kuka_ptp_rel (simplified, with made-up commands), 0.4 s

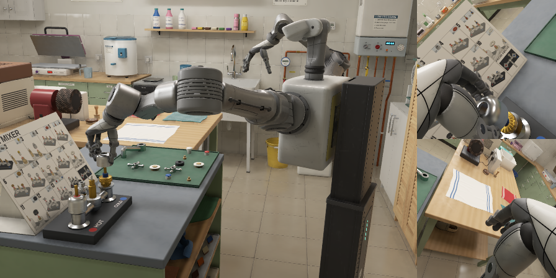R joints 27 98 16 111 -84 93 -150, 445 -400 1238, 0 0 -100, 100 0 0, 104, tips 9 -10 133, 25 112 135, 7 113 135, -11 113 131. L joints 75 107 -85 125 71 -43 48, 558 485 1037, 0 0 -100, -100 1 0, 43, tips 14 -21 134, 26 -80 135, 7 -80 135, -11 -47 60. Torso joints 698. Base. Camera -352 1361 1464, 49 -82 -28, -86 -52 2

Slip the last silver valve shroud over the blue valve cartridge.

R: PTP_REL {A1 -0.07, A2 -0.06, A3 0.13, A4 0.01, A5 -0.03, A6 0.07, A7 0.00}
L: PTP_REL {A1 -4.73, A2 -1.65, A3 -2.03, A4 -0.30, A5 -8.02, A6 4.44, A7 5.22}
L: GRIP(28.4)
